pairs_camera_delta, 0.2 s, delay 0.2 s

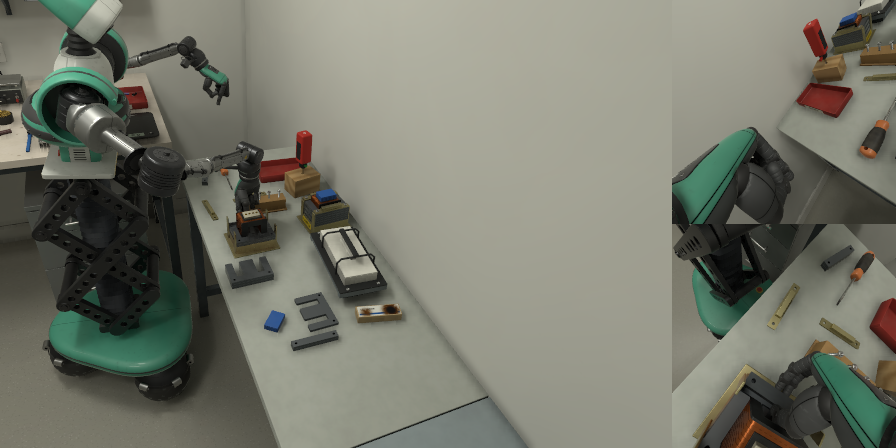R -279 -17 1589, 13 99 11, -40 -5 92, 17, tips 17 32 124, 23 64 126, 7 64 126, -10 43 56, -22 41 51. L -444 -461 1928, -8 80 60, -100 -8 -2, 0, tips 21 -44 81, 18 -47 124, 6 -44 75, -10 -40 66, -22 -39 59. Base. Camera 1005, 8 -80 -59

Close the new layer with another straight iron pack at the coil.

R: position x=+1 y=+1 z=-2 grip=+13 thumb thumb_x=-2 thumb_y=-8 thumb_z=+0 index index_x=+1 index_y=+6 index_z=-1 middle middle_x=-1 middle_y=+5 middle_z=-1 ring ring_x=+0 ring_y=-2 ring_z=+6 little little_x=+0 little_y=-1 little_z=+4 | L: position x=+0 y=+0 z=-1 thumb thumb_x=+0 thumb_y=+0 thumb_z=+0 index index_x=+0 index_y=-1 index_z=+0 middle middle_x=+0 middle_y=+0 middle_z=+0 ring ring_x=+0 ring_y=+0 ring_z=+0 little little_x=+0 little_y=+0 little_z=+0 | base forward=+0 left=+0 turn_left=+0.0
